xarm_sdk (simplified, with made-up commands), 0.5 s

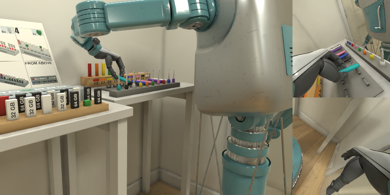R 151 -290 422, 1 0 -100, 100 1 1, 96, tips 15 -12 123, 21 106 124, 4 106 125. L 458 298 859, -30 -20 -93, -20 97 -14, 10, tips 16 -34 124, 24 -59 125, 6 -60 126. Base. Camera -417 802 962, 78 -59 -19, -60 -80 2
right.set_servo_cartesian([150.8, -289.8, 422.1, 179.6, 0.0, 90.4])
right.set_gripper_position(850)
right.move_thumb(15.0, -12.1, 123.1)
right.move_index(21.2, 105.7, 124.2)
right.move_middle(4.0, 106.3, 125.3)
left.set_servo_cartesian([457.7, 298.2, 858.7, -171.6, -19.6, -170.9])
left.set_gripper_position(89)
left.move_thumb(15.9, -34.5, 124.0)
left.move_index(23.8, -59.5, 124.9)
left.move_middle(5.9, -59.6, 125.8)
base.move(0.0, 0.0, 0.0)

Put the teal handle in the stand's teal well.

right.set_servo_cartesian([150.7, -289.8, 422.0, 179.7, 0.0, 90.4])
right.move_thumb(15.0, -12.0, 123.1)
right.move_index(21.2, 105.6, 124.3)
left.set_servo_cartesian([471.1, 282.0, 941.3, -175.3, 1.1, -166.8])
left.set_gripper_position(0)
left.move_thumb(16.5, -44.5, 120.9)
left.move_index(23.3, -56.3, 124.0)
left.move_middle(5.6, -53.6, 123.5)
